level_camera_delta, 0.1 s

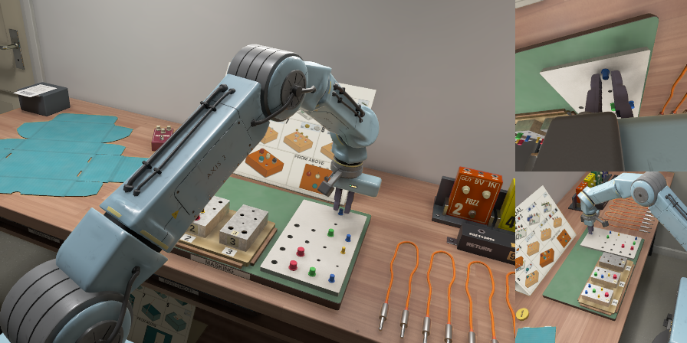R 223 528 842, 0 100 1, 92 1 -40, 14. Base. Camera 1441, 3 47 88, 100 -6 0

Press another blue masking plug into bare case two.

R501507499500500500486
